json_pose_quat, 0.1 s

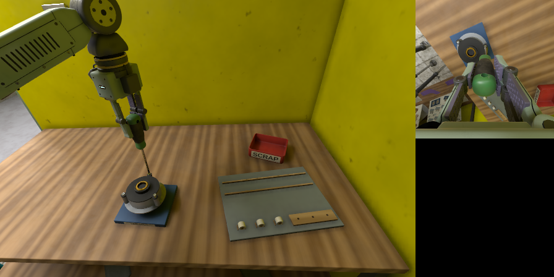R 694 167 251, 0 0 -100, 99 -16 0, 31. Base. Camera 359 -165 511, 75 30 -58, 33 -94 -6
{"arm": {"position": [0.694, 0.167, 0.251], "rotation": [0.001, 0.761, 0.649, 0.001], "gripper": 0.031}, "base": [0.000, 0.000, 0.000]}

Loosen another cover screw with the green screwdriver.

{"arm": {"position": [0.693, 0.169, 0.251], "rotation": [0.002, 0.897, 0.442, 0.001], "gripper": 0.022}}
